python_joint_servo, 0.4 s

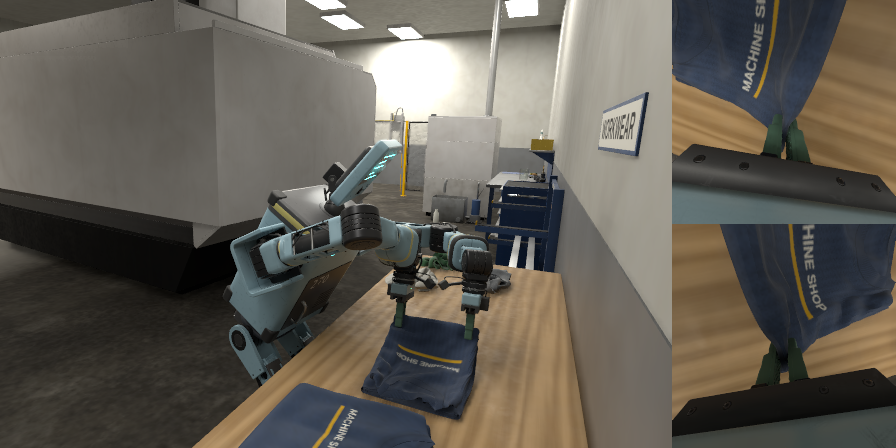R joints 147 7 -114 111 109 -75 86, 390 -26 896, 3 -20 -98, 15 -97 20, 11. L joints 121 13 -89 73 95 -81 -112, 590 6 899, 3 -19 -98, -14 97 -19, 7. Torso joints 360. Base. Camera 869 -1160 1449, -52 83 -20, 84 54 2
right.servo_j([2.559, 0.118, -1.982, 1.943, 1.894, -1.311, 1.502])
right.gripper.move(0.011)
left.servo_j([2.118, 0.220, -1.560, 1.265, 1.650, -1.409, -1.958])
left.gripper.move(0.007)
torso.move(0.360)
base.move(0.000, 0.000, 0.000)

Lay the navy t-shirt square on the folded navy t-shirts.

right.servo_j([2.512, 0.082, -2.008, 1.924, 1.850, -1.282, 1.528])
right.gripper.move(0.006)
left.servo_j([2.081, 0.226, -1.577, 1.273, 1.615, -1.384, -1.959])
left.gripper.move(0.005)
